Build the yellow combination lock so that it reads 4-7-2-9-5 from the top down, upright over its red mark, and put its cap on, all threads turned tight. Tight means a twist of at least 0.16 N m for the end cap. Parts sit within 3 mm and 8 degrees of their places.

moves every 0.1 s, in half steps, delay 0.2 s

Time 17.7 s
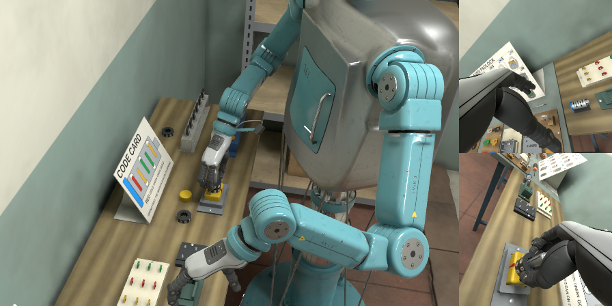C539 R504742515500600500444500417038t515519624i521572626m504572625e543694603 L501704394500600500597500523096t515512623i521394624m504394625e589686407

R498424502500544500500t500496500m500505500
R498406509500554502500e512518461
R493402526502558500500
R487406544502560500500
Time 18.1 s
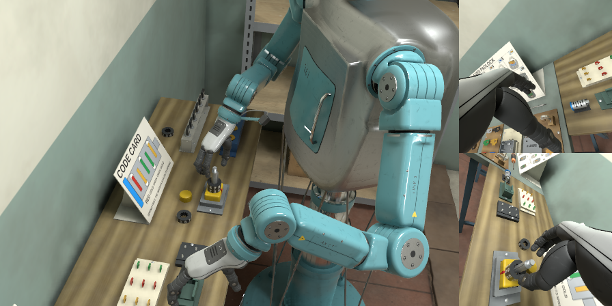C539 R504729515500600499425500434050t515514624i521579626m504579625e546696600 L501704394500600500597500523096t515512623i521394624m504394625e589686407

R479420562500560500500
R470434576500558500500
R459452585502558500500
R450468587502558500500
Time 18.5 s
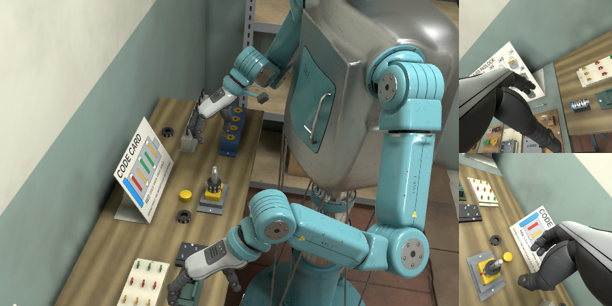C539 R501710526500600499404500473050t515514624i521579626m504580625e547699592 L501704394500600500597500523096t515512623i521394624m504394625e589686407

R441486587502550500500
R435502584502538500500
R429520577502522502500e495486542
R427534569
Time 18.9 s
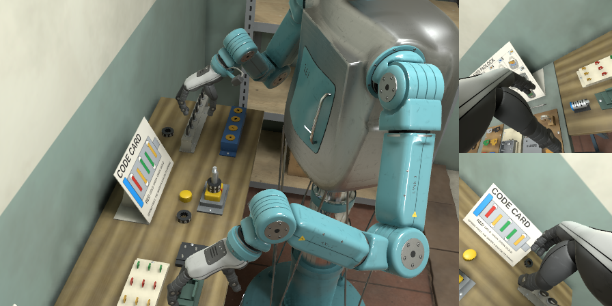C539 R488704547500600499401501515050t515514624i521579626m504580625e545698594 L501704394500600500597500523096t515512623i521394624m504394625e589686407

R429550561
R431562550
R437574539
R443584531
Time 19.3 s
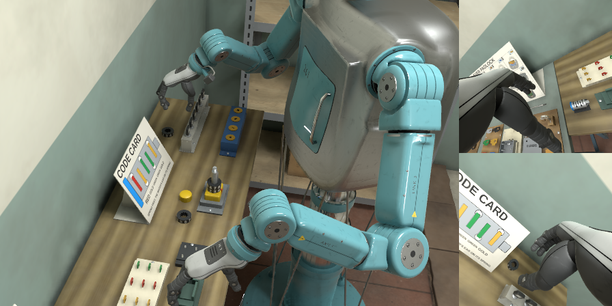C539 R474713559500600500402500519050t515514624i521579626m504580625e545695601 L501704394500600500597500523096t515512623i521394624m504394625e589686407

R454594523
R463598516
R475598508
R484592503
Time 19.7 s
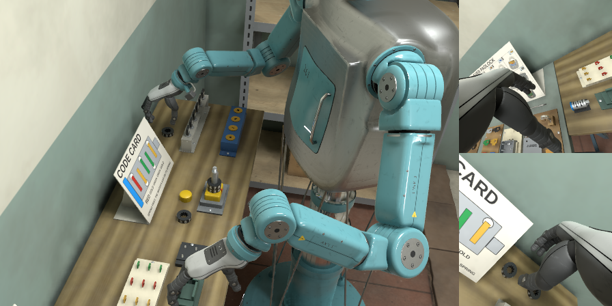C539 R463731566500600500402500519050t515514624i521579626m504580625e546695603 L501704394500600500597500523096t515512623i521394624m504394625e589686407

R492572500
R498548498
R500524498
hold
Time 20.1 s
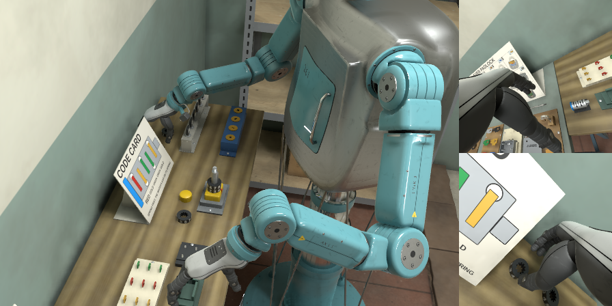C539 R460749567500600500402500518050t515514624i521579626m504580625e547697600 L501704394500600500597500523096t515512623i521394624m504394625e589686407

R500502498
hold
R500502500t500504500i500497500m500497500
R500516500t500507500i500494500m500495500
